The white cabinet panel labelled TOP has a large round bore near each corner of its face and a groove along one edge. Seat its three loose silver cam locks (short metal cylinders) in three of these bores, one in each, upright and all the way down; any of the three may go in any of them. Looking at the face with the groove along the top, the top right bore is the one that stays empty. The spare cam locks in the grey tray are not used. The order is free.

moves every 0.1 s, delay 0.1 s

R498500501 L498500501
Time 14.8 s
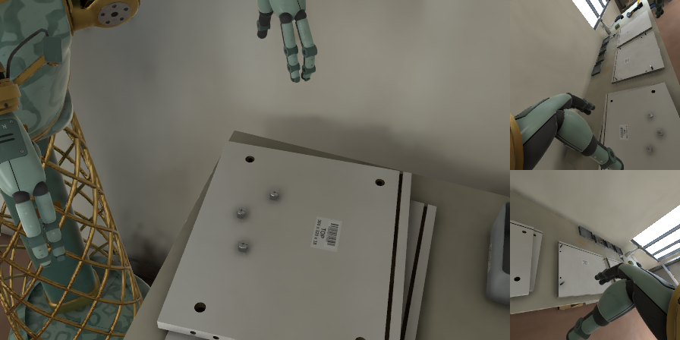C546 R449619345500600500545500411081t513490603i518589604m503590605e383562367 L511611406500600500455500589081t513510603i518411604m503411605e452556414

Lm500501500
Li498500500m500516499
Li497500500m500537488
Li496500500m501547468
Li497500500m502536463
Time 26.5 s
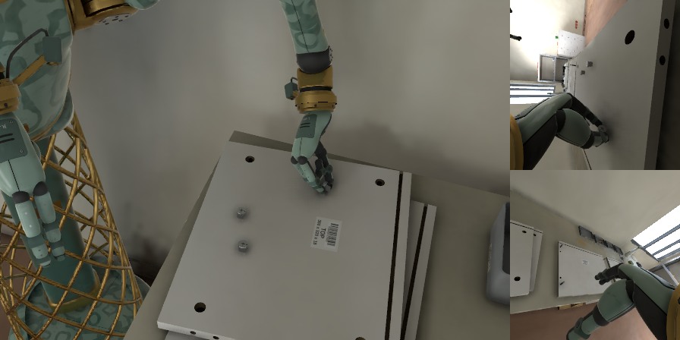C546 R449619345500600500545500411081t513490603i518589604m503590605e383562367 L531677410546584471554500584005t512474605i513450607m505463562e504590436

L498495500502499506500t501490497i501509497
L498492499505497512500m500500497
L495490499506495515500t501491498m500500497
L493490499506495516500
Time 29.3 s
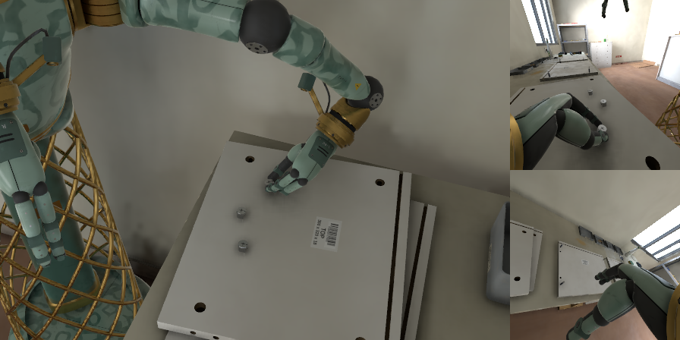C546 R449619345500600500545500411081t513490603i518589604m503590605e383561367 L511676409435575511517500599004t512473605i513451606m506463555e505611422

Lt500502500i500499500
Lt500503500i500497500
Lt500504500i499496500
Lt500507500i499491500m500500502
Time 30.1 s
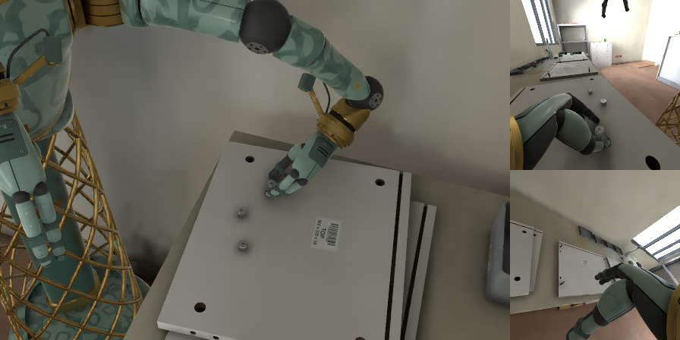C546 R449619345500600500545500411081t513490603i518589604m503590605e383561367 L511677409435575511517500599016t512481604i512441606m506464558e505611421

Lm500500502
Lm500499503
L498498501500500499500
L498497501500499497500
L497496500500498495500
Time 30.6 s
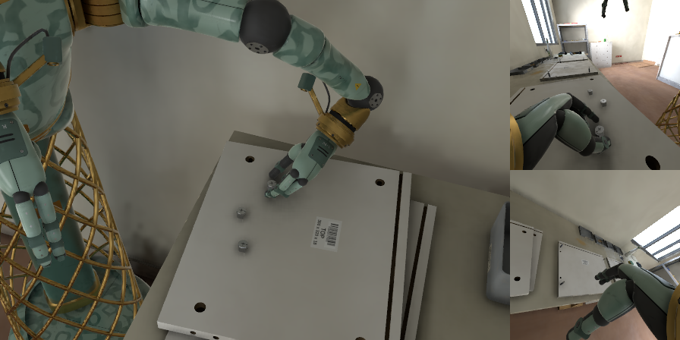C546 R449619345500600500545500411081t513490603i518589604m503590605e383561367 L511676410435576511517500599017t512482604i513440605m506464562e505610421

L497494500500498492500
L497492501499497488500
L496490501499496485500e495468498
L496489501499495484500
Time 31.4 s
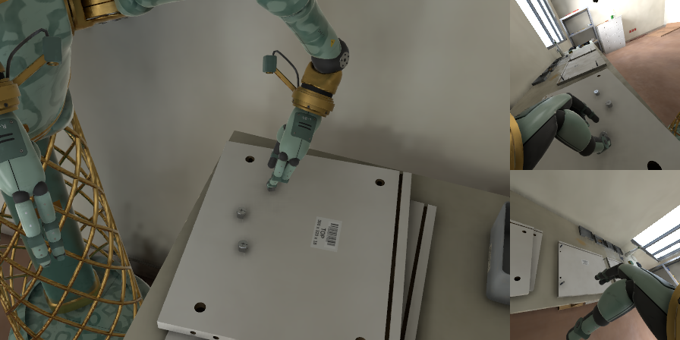C546 R449619345500600500545500411081t513490603i518589604m503590605e383561367 L510670410466594503504498600017t512482604i513440605m506463562e499587419

L495495504499496485500
L495499504499495486500
L496504503500496487500
L497505502500497490500
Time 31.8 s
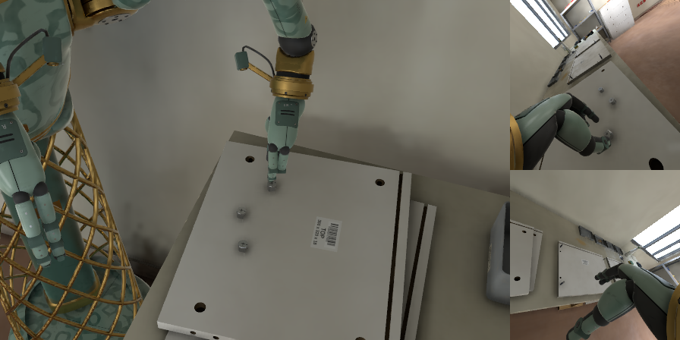C546 R449619345500600500545500411081t513490603i518589604m503590605e383561367 L510668411489599500497500600017t512482604i513440605m506463562e495578421

L497503501500498494500
L498501501500499497500
hold
L498500501500500499500
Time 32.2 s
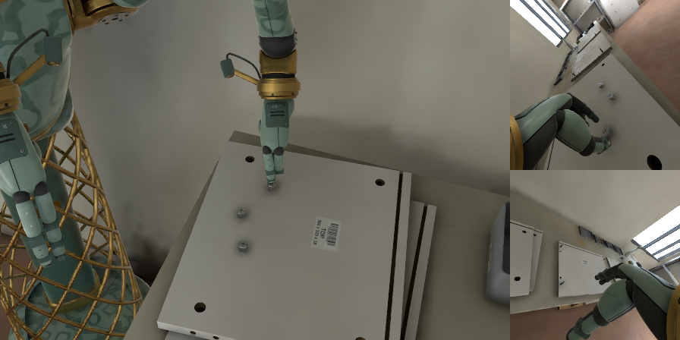C546 R449619345500600500545500411081t513490603i518589604m503590605e383561367 L510670411500600500493500600017t512482604i513440605m506463562e495577422

hold
hold
L499500500
L500504498
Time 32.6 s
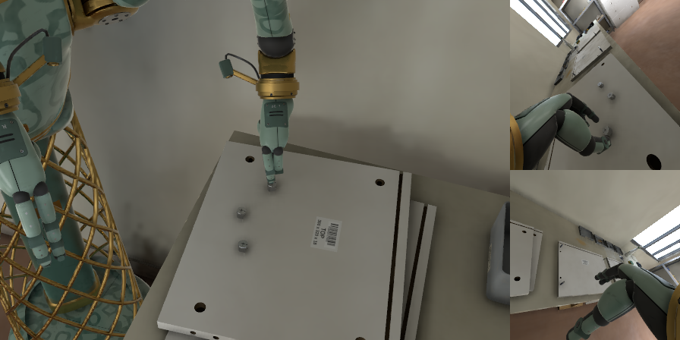C546 R449619345500600500545500411081t513490603i518589604m503590605e383561367 L510670412500600500493500600017t512482604i513440605m506463562e495577422

L501511496
L501514496
L500513498
L499508500
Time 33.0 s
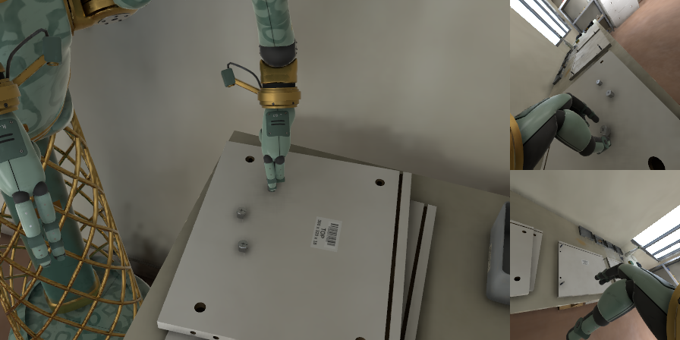C546 R449619345500600500545500411081t513490603i518589604m503590605e383561367 L510674410500600500493500600017t512482604i513440605m506463562e497580422

hold
L498500501
hold
hold
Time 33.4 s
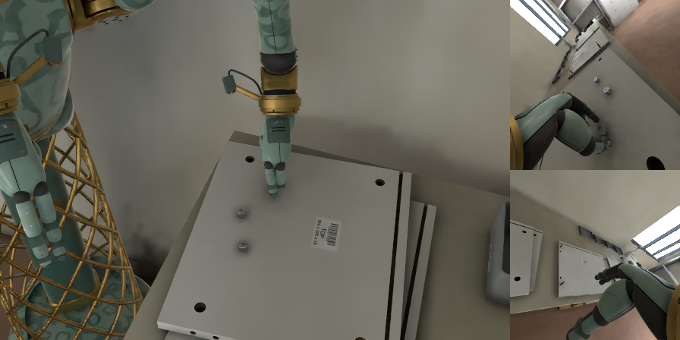C546 R449619345500600500545500411081t513490603i518589604m503590605e383561367 L511676410500600500493500600017t512482604i513440605m506463562e498582422

Lt500496500i500504500
hold
Li500504500
Lt500497500i500504500
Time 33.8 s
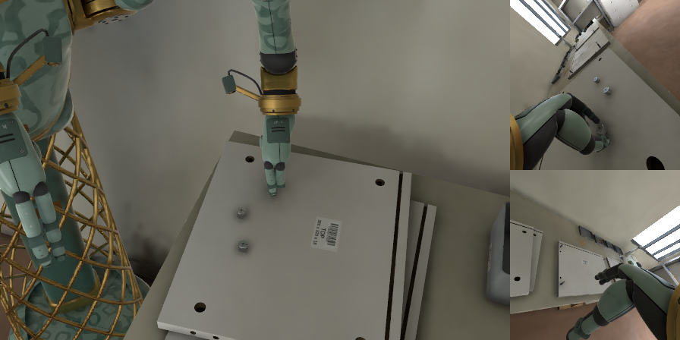C546 R449619345500600500545500411081t513490603i518589604m503590605e383561367 L511676410500600500493500600013t512479604i513443605m506463562e498582422

Li500504500
Lt500497500i500504500
Li500504500
Lt500497500i500504500
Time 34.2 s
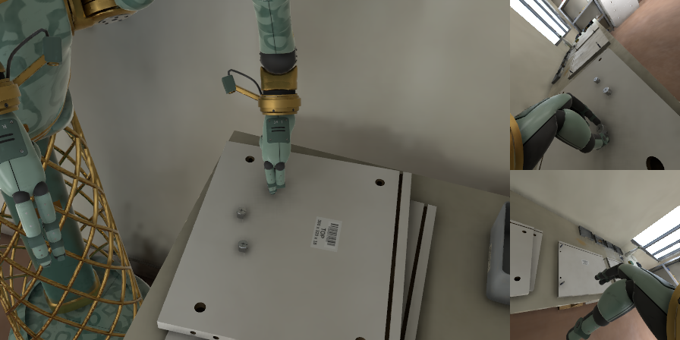C546 R449619345500600500545500411081t513490603i518589604m503590605e383561367 L511676410500600500493500600008t513476604i513447605m506463562e498582422

Lt500497500i500505500
Lt500497500i501505500
Lt500498500i500503499
Lt501494498i501506497m500500498
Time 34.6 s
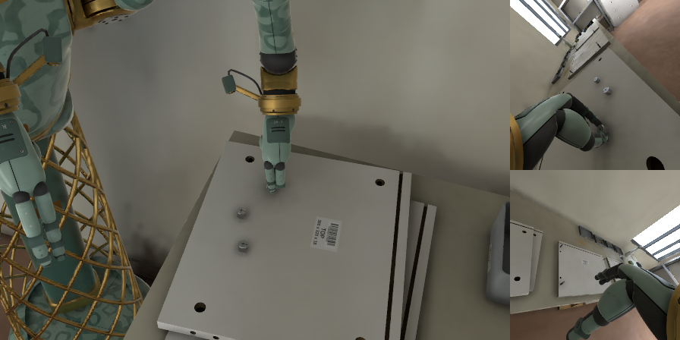C546 R449619345500600500545500411081t513490603i518589604m503590605e383561367 L511676410500600500493500600005t513475604i513450606m506463562e498582422

L499499500500501500500m500500497
L499497500500502501500t501492498i501507498
L498494501501504501500m500500497
L497490503501508501500
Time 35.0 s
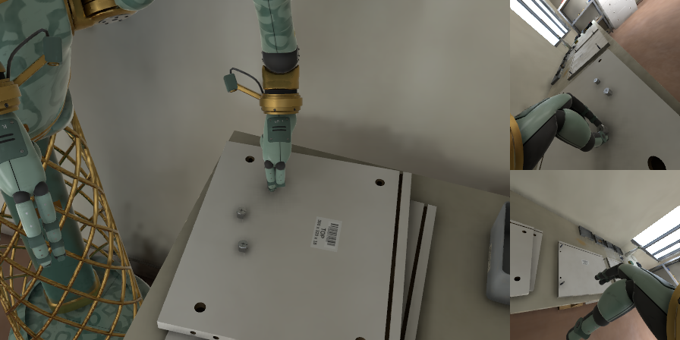C546 R449619345500600500545500411081t513490603i518589604m503590605e383561367 L511676410499600500496500600004t513474604i513451605m506463559e498582422

L496487506501511502500m500500497
L494486509502514504500
L492488513503516504500
L491491516503516504500m500500498
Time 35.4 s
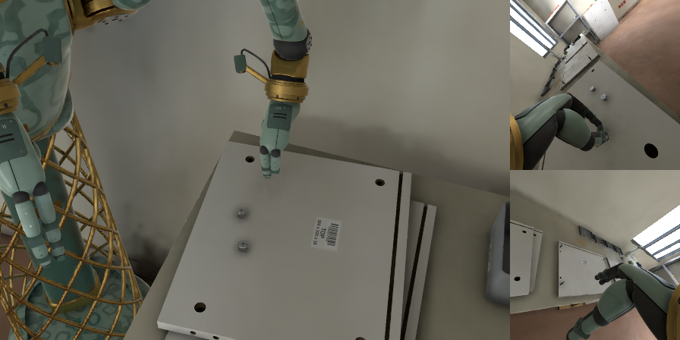C546 R449619345500600500545500411081t513490603i518589604m503590605e383561367 L509670413495600503514497599004t513474604i513451605m506463556e496579420

L490494518503516504500
L489498519503516504500
L490501517502515504500e504506502
L491503515502513503500
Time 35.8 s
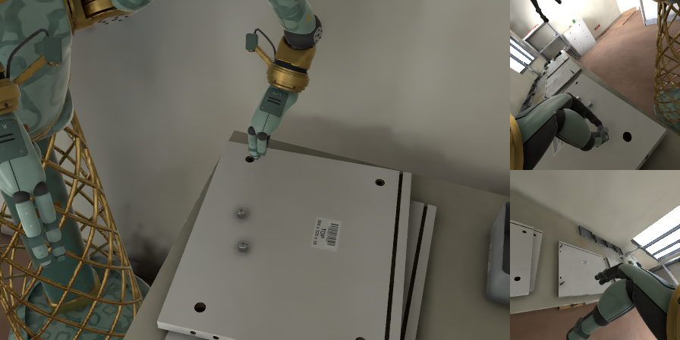C546 R449619345500600500545500411081t513490603i518589604m503590605e383561367 L505668421491599509538495592004t513474604i513451605m506463555e496580419

L493504511502510502500
L495504506501507502500
L497502503501504501500
hold
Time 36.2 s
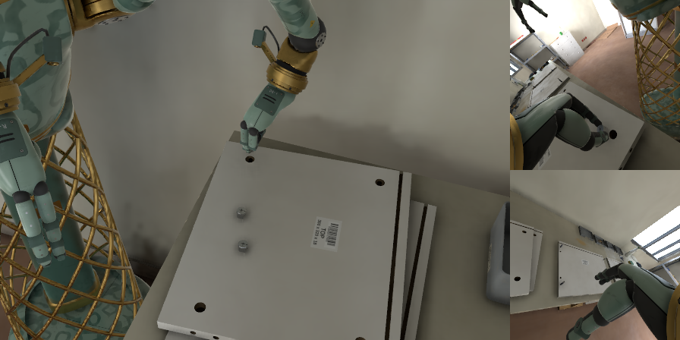C546 R449619345500600500545500411081t513490603i518589604m503590605e383562367 L503670425489599513551495586004t513474604i513451605m506463555e497582419

L499500500
hold
hold
L497508502
L495515502
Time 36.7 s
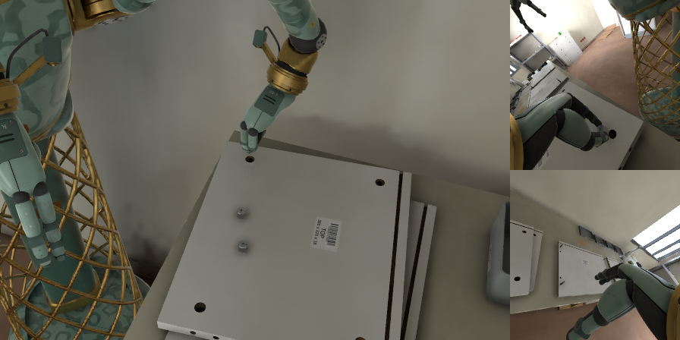C546 R449619345500600500545500411081t513490603i518589604m503590605e383562367 L503670425489598513551494586004t513474604i513451605m506463555e497582419

L496514501
L498509501
L499504501
L499502500
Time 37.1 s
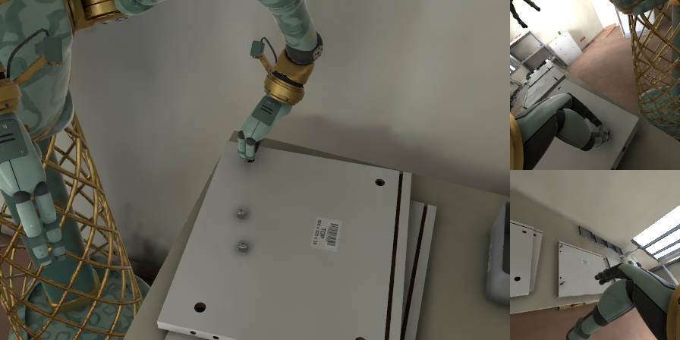C546 R449619345500600500545500411081t513490603i518589604m503590605e383562367 L502676426489598513551494586004t513474604i513451605m506463555e499586420

L499501499
L499501499
L499501499
L499501500499500499500
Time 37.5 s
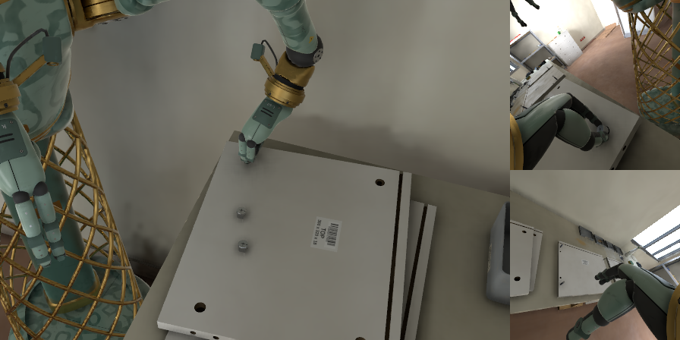C546 R449619345500600500545500411081t513490603i518589604m503590605e383562367 L502677425489598513551494586004t513474604i513451605m506463555e500587420

L498500502496500497500
L497500503493500494500
L496500503492500493500
L496500503492500493500
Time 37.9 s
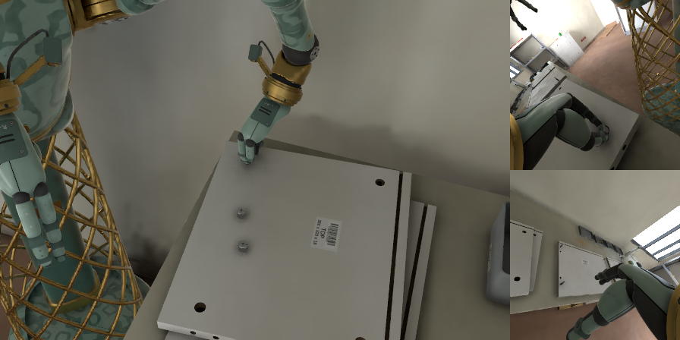C546 R449619345500600500545500411081t513490603i518589604m503590605e383562367 L502677425494600508551497586004t513474604i513451605m506463555e500586423

L497500502495500496500
hold
hold
Lt500495499i501505499
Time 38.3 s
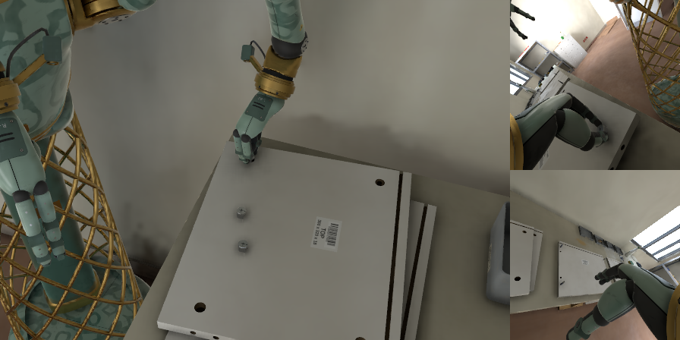C546 R449619345500600500545500411081t513490603i518589604m503590605e383562367 L502677426500600500551500586004t513474604i513451605m506463555e501585427

Lt500498500i500502500
Lt500501500i500499500
Lt500502500i499498500
Lt500503500i499496500
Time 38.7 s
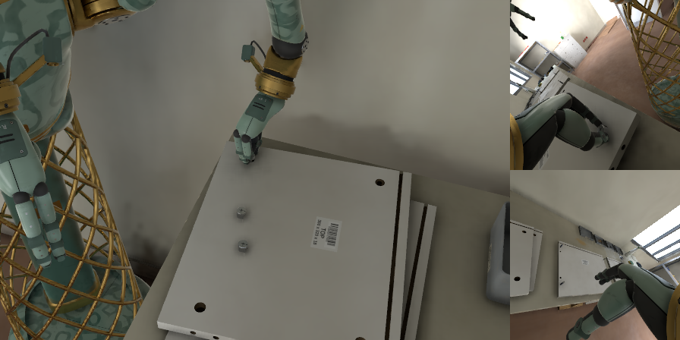C546 R449619345500600500545500411081t513490603i518589604m503590605e383562367 L502677426500600500551500586006t513475605i513450606m506463555e501585427

Lt500504500i499495500
Lt500506500i500489500m500500502
Lt500503500i500489499
Lt500502500i500491499m500500506
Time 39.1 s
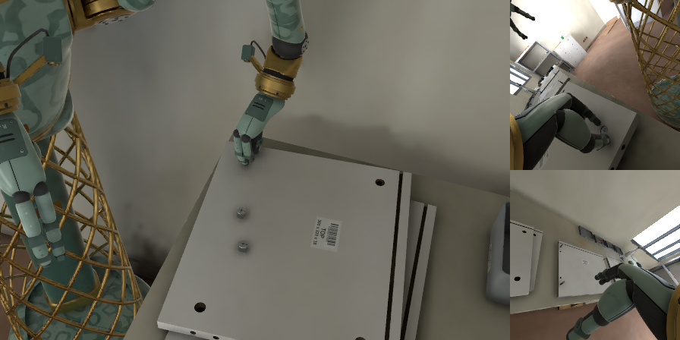C546 R449619345500600500545500411081t513490603i518589604m503590605e383562367 L502677426500600500551500586012t513479605i513445606m506463555e501585427

Li500497500
L498499500i500501500m499500505
L498493499499501500500i500503501
L499486496499502500500
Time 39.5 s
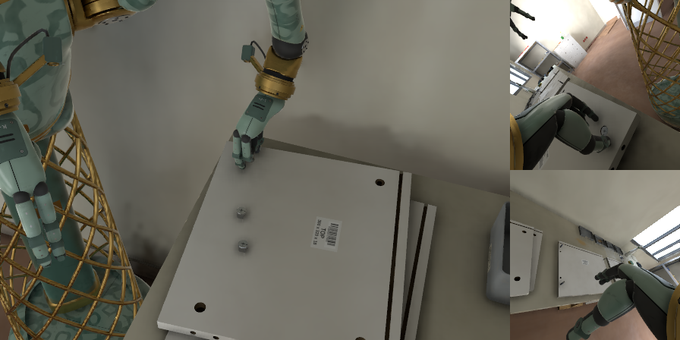C546 R449619345500600500545500411081t513490603i518589604m503590605e383562367 L502677426500600500551500586018t512481605i513438605m506463561e501585427

L498481485500503499500i500502500
L496480473500504499500e485483482
L496484461500506500500e485487479
L496491455500506500500
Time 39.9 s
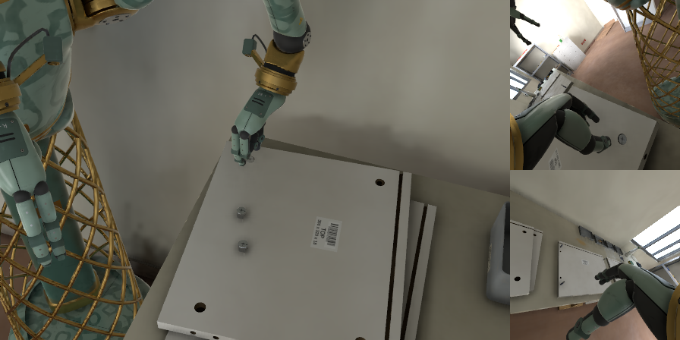C546 R449619345500600500545500411081t513490603i518589604m503590605e383562367 L501670419501600500554500584017t512481605i513440605m505463562e496579422

L496498457500505500500
L496504464499505500500
L497507477
L498507489499502500500
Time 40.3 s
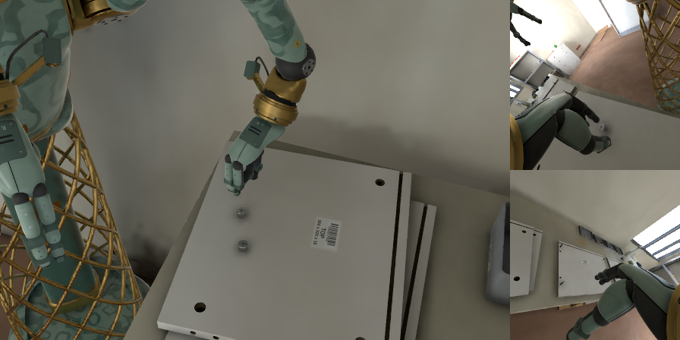C546 R449619345500600500545500411081t513490603i518589604m503590605e383561367 L500668400500600501562499579017t512481605i513440605m505463562e491578412

L499504496
L498501499
hold
hold
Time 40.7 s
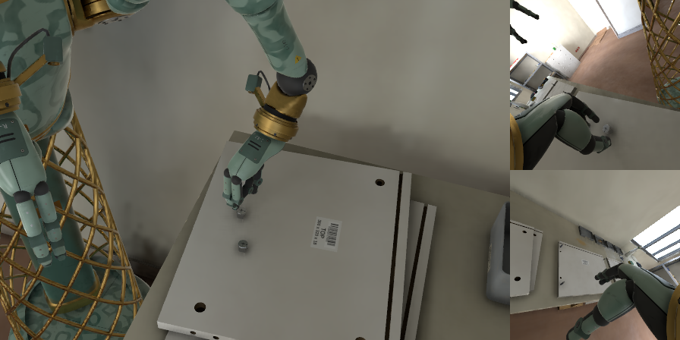C546 R449619345500600500545500411081t513490603i518589604m503590605e383561367 L500670397500600500563500578017t512481605i513440605m505463562e491580410

L497507498
L496514496
L496514497
L498510499
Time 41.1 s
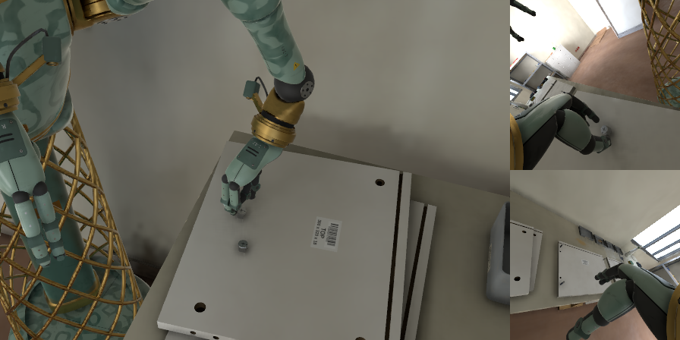C546 R449619345500600500545500411081t513490603i518589604m503590605e383561367 L499673396500600500563500578017t512481605i513440605m505463562e492582409

L499505501
hold
L498500501
hold
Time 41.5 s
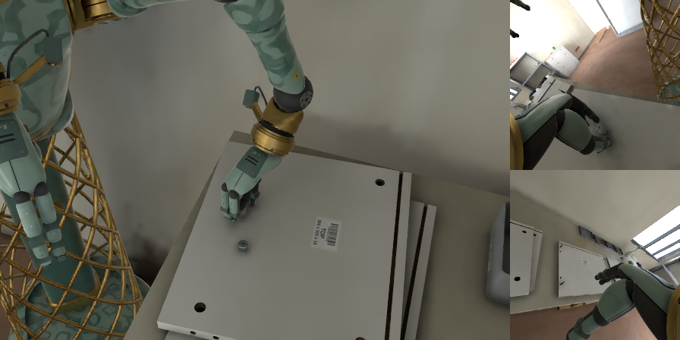C546 R449619345500600500545500411081t513490603i518589604m503590605e383561367 L499676396500600500563500578017t512481605i513440605m505463562e493584409

Lt500495500i500504500
hold
Lt500495500i500505500
Lt500495500i500505500
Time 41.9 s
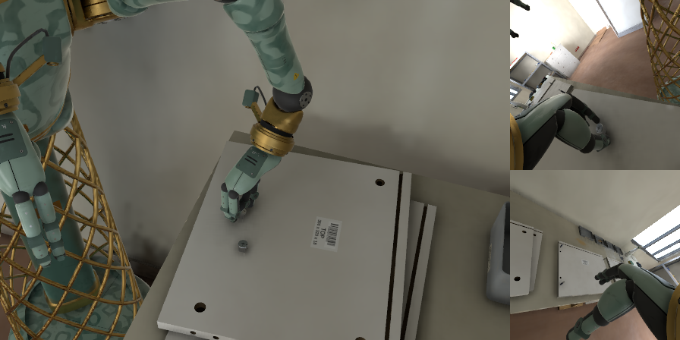C546 R449619345500600500545500411081t513490603i518589604m503590605e383561367 L499676396500600500563500578012t513478605i513443605m505463562e493584409

Lt500496500i500505500
Lt500495500i500505500
Lt500495500i500505500
Lt500499499i500502499
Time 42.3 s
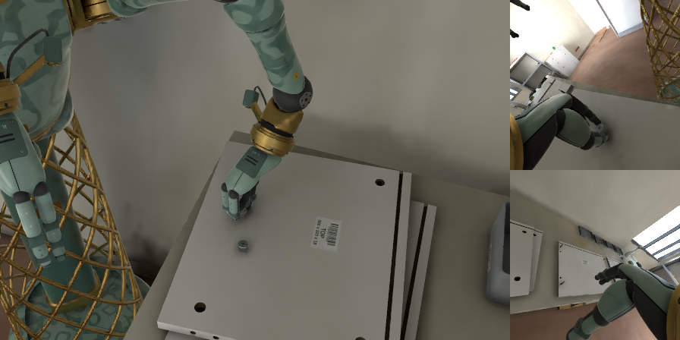C546 R449619345500600500545500411081t513490603i518589604m503590605e383561367 L499676396500600500563500578005t513473605i513448606m505463562e493584409

Lt501495498i501505498m500500499
Lt501493497i501507497m500500497
L498499500i501506498
L498496500
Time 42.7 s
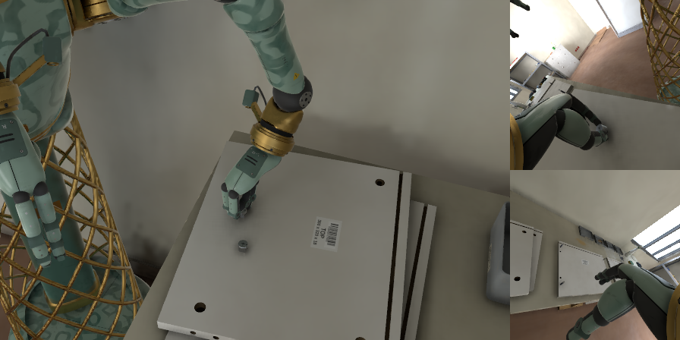C546 R449619345500600500545500411081t513490603i518589604m503590605e383561367 L499676396500600500563500578004t513473604i513449605m505463561e493584409

L498492498501500501500m500500497
L496487491502500501500
L493483483502500501500
L490483471503500502500t500494499m500500497
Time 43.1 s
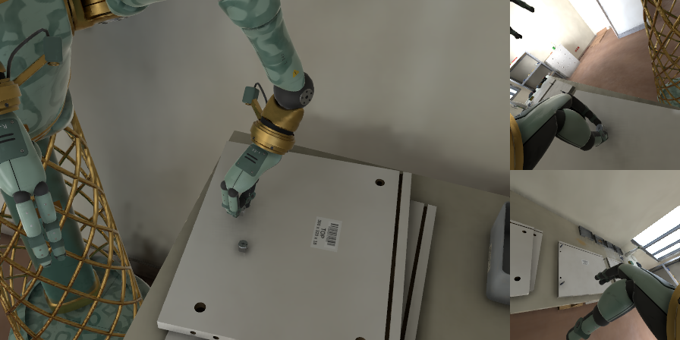C546 R449619345500600500545500411081t513490603i518589604m503590605e383561367 L498673394499600501563499578004t513472604i513449605m505463558e490582407

L487486462504500503500
L486491458503500503500
L486495457503500502500
L486498457503500502500
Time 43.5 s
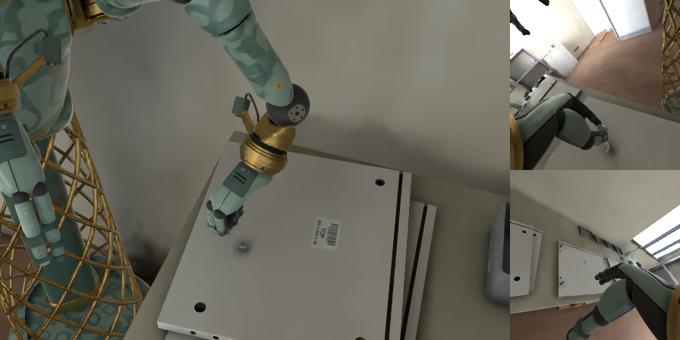C546 R449619345500600500545500411081t513490603i518589604m503590605e383561367 L493667378496600507563497577004t513472604i513449605m505463555e481580399

L486501458503499503500
L488504463503499502500
L490506469502500502500
L493506480
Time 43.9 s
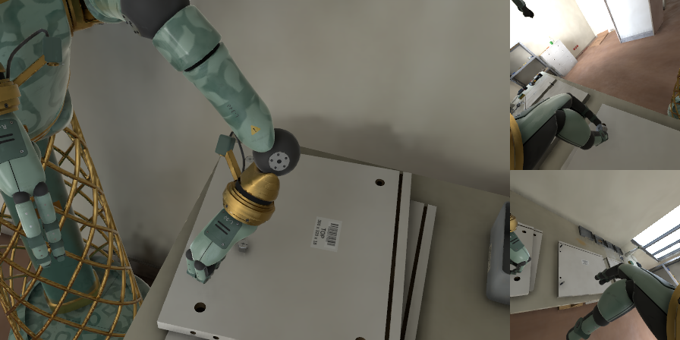C546 R449619345500600500545500411081t513490603i518589604m503590605e383561367 L488667360492599513563494577004t513472604i513449605m505463555e475586391

L495506490500500500500
L497504497
hold
hold
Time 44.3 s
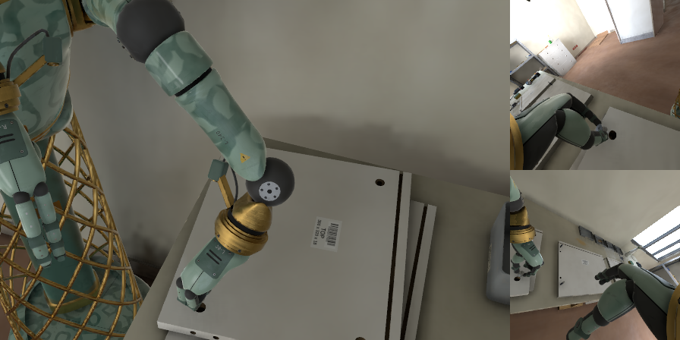C546 R449619345500600500545500411081t513490603i518589604m503590605e383561367 L486670354491599515564494577004t513472604i513449605m505463555e474591389

hold
L498508503
L497515505
L497513504
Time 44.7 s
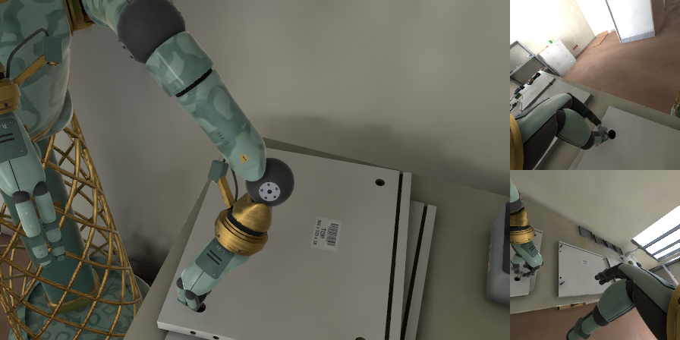C546 R449619345500600500545500411081t513490603i518589604m503590605e383561367 L486671354491599514563494577004t513472604i513449605m505463555e474592388

L498509502
L499505501
L498502501
L499501500
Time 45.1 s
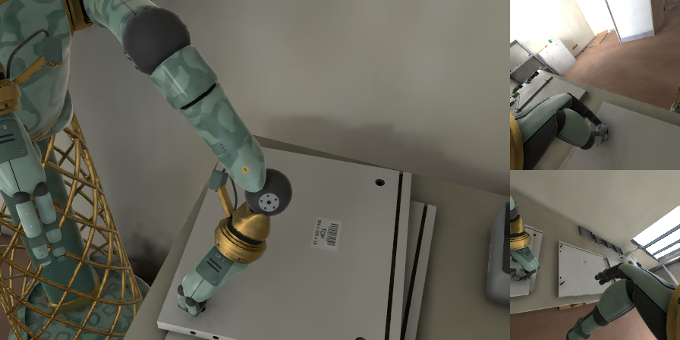C546 R449619345500600500545500411081t513490603i518589604m503590605e383561367 L486676355491599514563495577004t513472604i513449605m505463555e475595388

L499501499
L499501499
hold
L498500502496500498500
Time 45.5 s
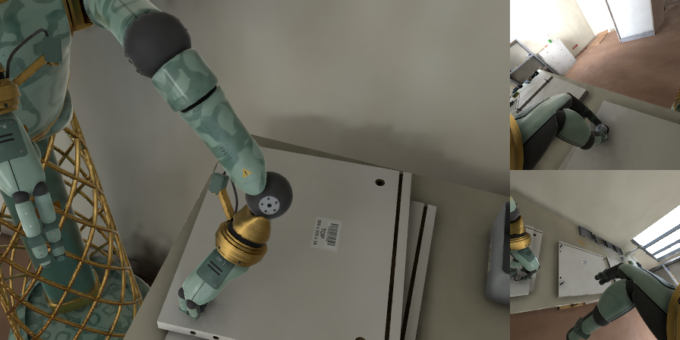C546 R449619345500600500545500411081t513490603i518589604m503590605e383561367 L486677354491599514563495577004t513472604i513449605m505463555e475596388

L497500504492500495500
L497500505490499494500e504489506
L497500504491500494500e506491507
L497500503495500496500
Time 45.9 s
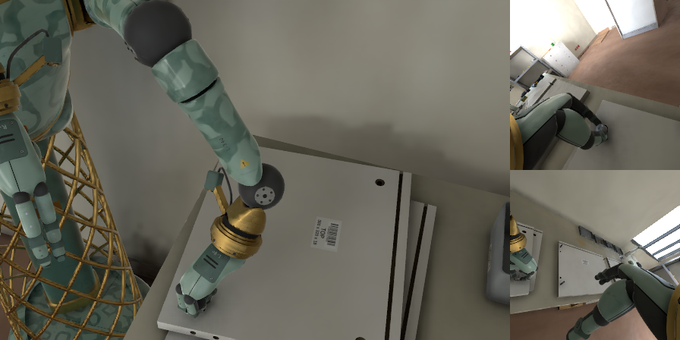C546 R449619345500600500545500411081t513490603i518589604m503590605e383561367 L486677355497600504563499578004t513472604i513449605m505463555e476591389

hold
hold
Lt501495499i501504499m500500499
Lt500498500i500501500
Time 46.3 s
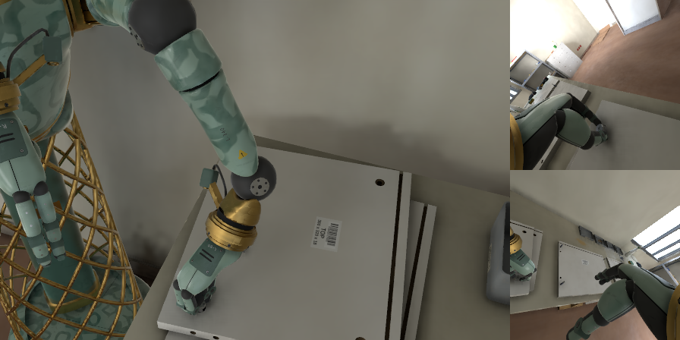C546 R449619345500600500545500411081t513490603i518589604m503590605e383562367 L485677355500600500563500578004t513472604i513449605m505463555e477590391

Lt500501500i500499500m500500501
Lt500502500i500498500m500500501
Lt500504500i500497500
Lt500505500i500496500
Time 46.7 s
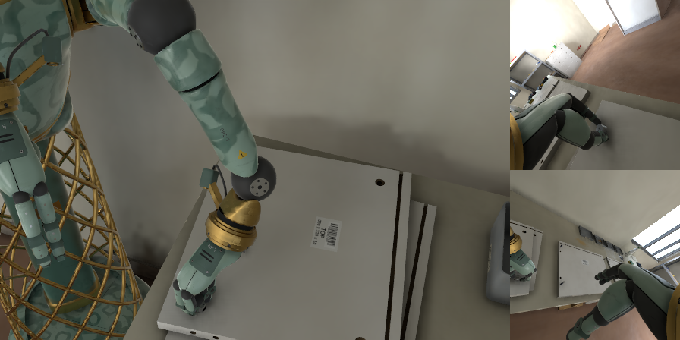C546 R449619345500600500545500411081t513490603i518589604m503590605e383562367 L485677355500600500563500578006t513474605i513448605m505463555e477590391

Lt500507500i499494500m500501503
Lt500506500m500501504
Lm500500504
Lt500501500m500500504
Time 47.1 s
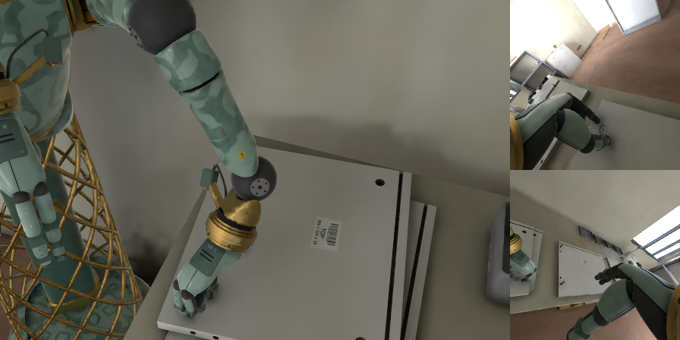C546 R449619345500600500545500411081t513490603i518589604m503590605e383562367 L485677355500600500563500578014t512480605i513442605m505464558e477590391

L499498501i500499500m500500502
L500492502500498500500m500500502
L501486506500496500500
L506481516500494500500
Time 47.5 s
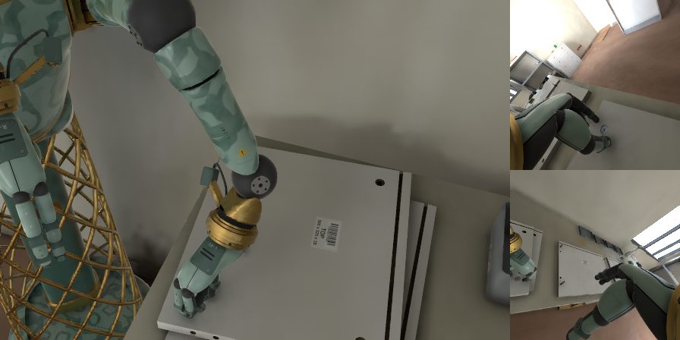C546 R449619345500600500545500411081t513490603i518589604m503590605e383562367 L486676355500600500562500579016t512481605i513440605m505464561e476588391

L512480526500492500500
L518485536500489500500
L522491542500488500500m500500501
L521498540500489500500
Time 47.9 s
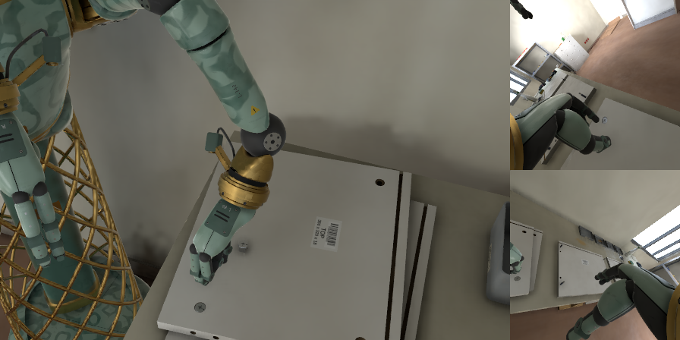C546 R449619345500600500545500411081t513490603i518589604m503590605e383562367 L491668366500600500551500586016t512481605i513440605m505464562e479580398

L518504534501491500500
L511507523501493499500
L505507512501496499500
L501504505
